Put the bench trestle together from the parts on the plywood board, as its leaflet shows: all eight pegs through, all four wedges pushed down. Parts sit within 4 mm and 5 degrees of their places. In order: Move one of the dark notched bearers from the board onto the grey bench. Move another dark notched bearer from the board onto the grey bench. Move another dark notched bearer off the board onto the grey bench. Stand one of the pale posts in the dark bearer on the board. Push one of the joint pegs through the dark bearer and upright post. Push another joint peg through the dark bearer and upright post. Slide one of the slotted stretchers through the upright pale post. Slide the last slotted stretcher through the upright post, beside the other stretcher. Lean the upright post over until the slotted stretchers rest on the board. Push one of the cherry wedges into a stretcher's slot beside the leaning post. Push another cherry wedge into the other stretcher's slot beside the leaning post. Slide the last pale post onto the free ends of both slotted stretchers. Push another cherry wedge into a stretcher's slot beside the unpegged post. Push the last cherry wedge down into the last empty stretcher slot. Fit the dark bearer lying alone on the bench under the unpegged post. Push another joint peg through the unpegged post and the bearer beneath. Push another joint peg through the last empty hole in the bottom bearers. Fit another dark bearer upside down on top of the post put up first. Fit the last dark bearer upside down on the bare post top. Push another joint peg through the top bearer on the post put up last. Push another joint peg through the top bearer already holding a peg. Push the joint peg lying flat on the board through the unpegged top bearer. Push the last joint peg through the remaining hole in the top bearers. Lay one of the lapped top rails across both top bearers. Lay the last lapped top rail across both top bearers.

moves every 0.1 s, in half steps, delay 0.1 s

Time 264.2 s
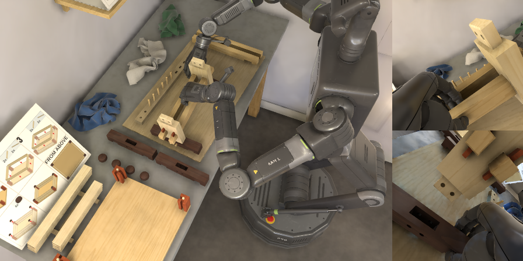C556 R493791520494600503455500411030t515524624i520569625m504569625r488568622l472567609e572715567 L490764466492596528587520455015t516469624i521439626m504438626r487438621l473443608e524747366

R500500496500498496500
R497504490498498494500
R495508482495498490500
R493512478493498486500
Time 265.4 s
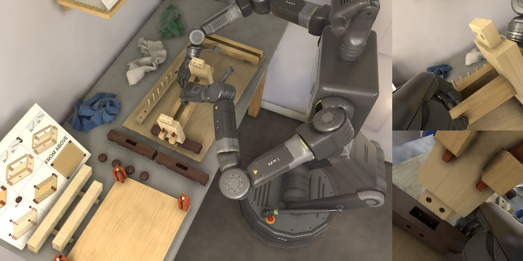C556 R487795507505600498458500409030t515524624i520569625m504569625r488568622l472567609e560720556 L490764466492596528587520455015t516469624i521439626m504439625r488438621l473443608e524747366

hold
hold
hold
hold
R502496500502500498500 L504496502498500502500
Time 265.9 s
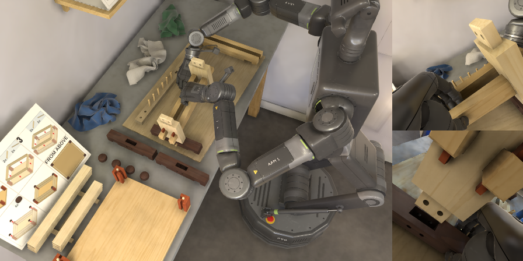C556 R486795506505600498458500409030t515524624i520569625m504569625r488568622l472567609e560720556 L490764466492596528587520455015t516469624i521439626m504439625r488438621l473443608e524747366

R502496500504500496500 L504498504
R502496498506500496500 L506500506496500502500
R502498498508502495500 L506500506494500502500
R502498498508502495500 L507500508494500504500
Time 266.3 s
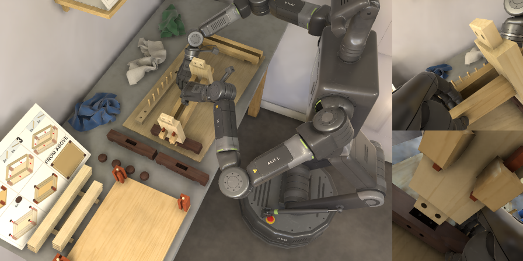C556 R486795506508600501458504409030t515524624i520569625m504569625r488568622l472567609e558719554 L490765467492596525587519455015t516469624i521439626m504439625r488438621l473443608e524747368

R502496498504500496500 L507500508496500504500
R502496500 L506500506496500504500
R502498500 L506500506496500502500
L506498504496498502500
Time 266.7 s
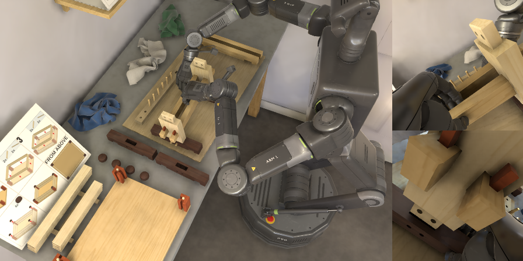C556 R486796506509600503458507409030t515524624i520569625m504569625r488568622l472567609e557719553 L491766468490597522587520454015t516469624i521439626m504439625r488438621l473443608e523748370

L506498504
R504498500 L504496502498500502500
R504498500502500498500 L504496502
R504498500504500498500 L504496502498500502500
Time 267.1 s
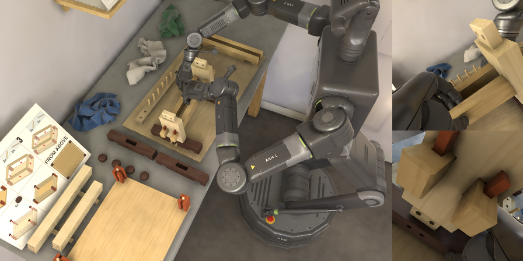C556 R487796506510599503458507409030t515524624i520569625m504569625r488568622l472567609e557719553 L491767469489597521587520454015t516469624i521439626m504439625r488438621l473443608e523748372

R502496498504500498500
R502496498504500498500 L504496502498500502500
L504496502
R502496500500500500500 L504498504498500502500
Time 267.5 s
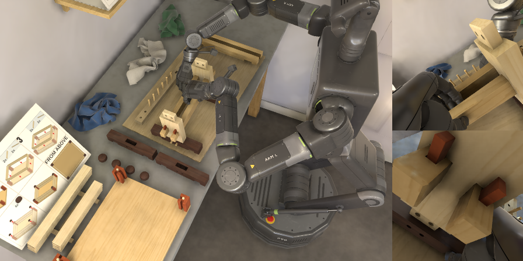C556 R487796506511599506458510410030t515524624i520569625m504569625r488568622l472567609e556718552 L491767469488597519586520454015t516469624i521439626m504439625r488438621l473443608e522748372

R502498500496500500500 L504498504496500502500
R502498500494500502500 L506500506496500504500
R502498502494500502500 L506500506496500504500
R504498502494500502500 L507502508494500504500
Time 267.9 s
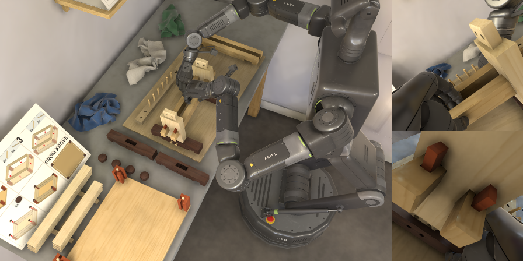C556 R486796506509600503458507409030t515524624i520569625m504569625r488568622l472567609e557719553 L492769470487598517586520453015t516469624i521439626m504439625r488438621l473443608e522749374

R504498502494500502500 L506502506494500504500t501477492e495494512
R504498500494500502500 L507502508494500504500e495494512
R502498500494500502500i501483495r500494498l499498500 L506502506496500504500e497496512
R502496500494500502500 L507504508494500502500
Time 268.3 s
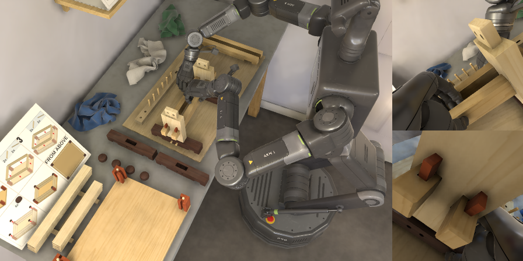C556 R487796506508600499458503409030t515524624i521569625m504569625r488568622l472567609e559721554 L493770472484598513586520452015t516469624i521439626m504439625r488438621l473443608e521748377

R502496502494500502500 L506504506494500502500
R504496502494500502500 L506502506
L506500504498500502500
hold
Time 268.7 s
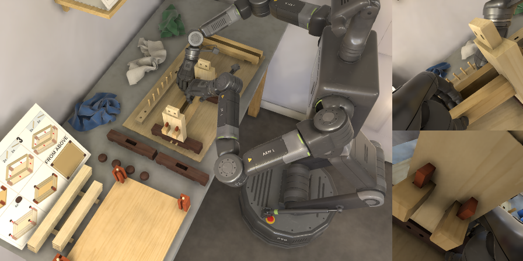C556 R487796507506600496458499409030t515524624i522569625m504569625r487568621l471567609e560722556 L493772473483598510585519452015t515469624i521439626m504439625r488438621l473443608e521748379

Ri499484496r500495498l501497500 L502496500
hold
hold
hold
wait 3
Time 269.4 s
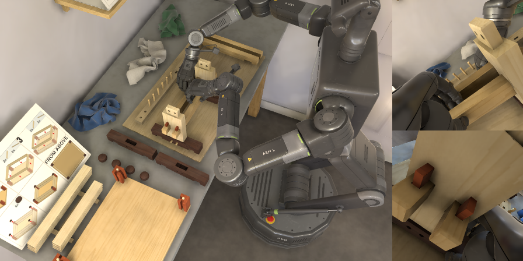C556 R487796507506600496458499409030t514524624i521569626m504569625r487568621l471567610e560722556 L493772473483598510585519452015t515469624i521439625m504439625r488438621l473443608e521748379

hold
hold
hold
hold
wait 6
